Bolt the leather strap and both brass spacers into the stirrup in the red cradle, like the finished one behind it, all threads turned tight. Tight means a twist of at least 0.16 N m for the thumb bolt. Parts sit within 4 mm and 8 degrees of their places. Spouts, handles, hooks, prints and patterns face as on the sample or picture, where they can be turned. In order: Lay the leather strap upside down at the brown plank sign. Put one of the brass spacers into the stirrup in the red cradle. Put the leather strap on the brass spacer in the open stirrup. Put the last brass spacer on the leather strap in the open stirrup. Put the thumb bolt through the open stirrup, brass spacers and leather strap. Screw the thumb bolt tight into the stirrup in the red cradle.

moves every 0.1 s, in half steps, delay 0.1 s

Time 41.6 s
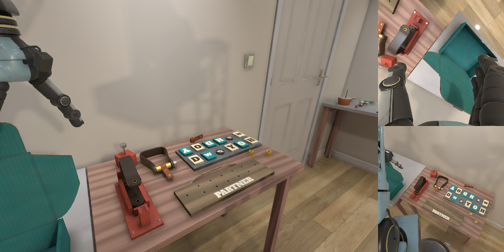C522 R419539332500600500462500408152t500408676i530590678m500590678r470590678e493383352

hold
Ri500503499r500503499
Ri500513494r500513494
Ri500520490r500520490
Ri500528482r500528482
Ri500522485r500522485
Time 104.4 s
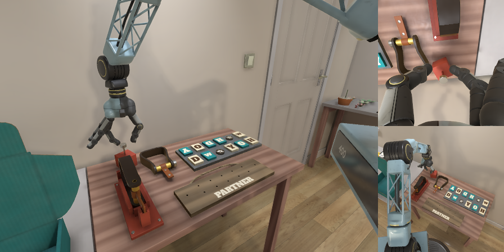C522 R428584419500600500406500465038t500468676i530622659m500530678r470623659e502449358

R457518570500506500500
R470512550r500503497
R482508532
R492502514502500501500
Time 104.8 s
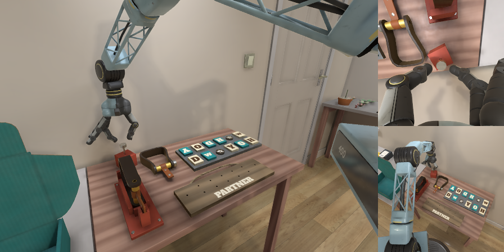C522 R422587430500600500406500467038t500468676i530622659m500530678r470622659e499461365

R498500503
hold
hold
hold
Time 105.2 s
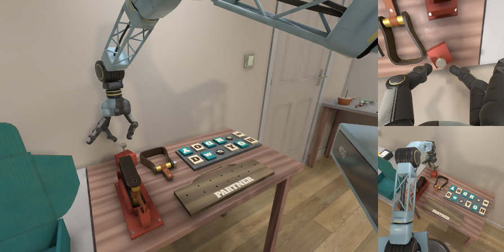C522 R421587431500600500406500467038t500468676i530622659m500530678r470622659e498461365

R500502500500496500500
R500508500500488500500
R499514502500476500500
R499520502500466500500
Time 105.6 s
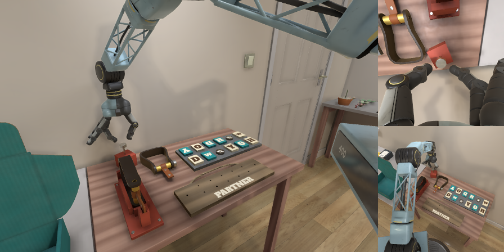C522 R421589431500600500408500460038t500468676i530622659m500530678r470622659e499462366

R499528502500466500500e497518510
R500536503500472500500e497520508
R500532500500484500500
R500524500
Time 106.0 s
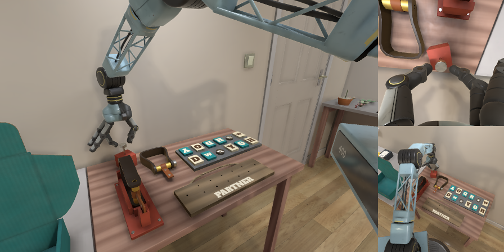C522 R421595431501600500418500443038t500468676i530622659m500530678r470622659e498466368

R500510500
hold
hold
hold
Rt500504500i500502498m500496500r500502498
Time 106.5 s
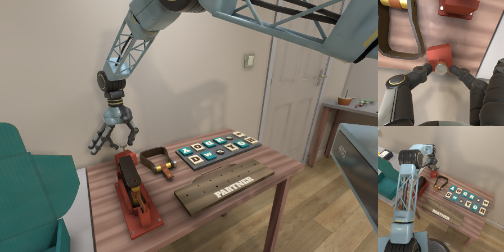C522 R421597431500600500418500443038t500468676i530622659m500530678r470622659e498467369

Rt500508500m500493500
Rt500511500m500490500
Rt500503499m500497499
Rt500505498i500501499m500493497r500501499
Rt500507497i500497502m500488495r500497502
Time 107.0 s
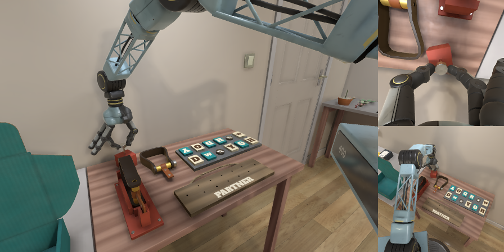C522 R421597431500600500418500443027t500474676i530621660m500524678r470621660e498467369

R500494500t500508497i500493505m500487496r500493505
R500482500i500493506r500492506
R500464500i500495503r500495504
R500444497i500498501r500498501
